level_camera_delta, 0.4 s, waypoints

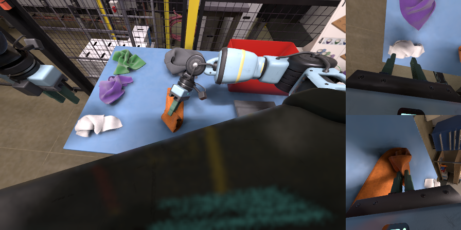R -6 444 238, -44 72 -54, -45 -70 -56, 7. L -350 317 221, 1 100 0, 100 -1 -9, 40. Base. Head -17 63. Camera 490, 0 89 45, 100 0 0

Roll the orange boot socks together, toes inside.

R500515501500500500501 L500500500 B500500500
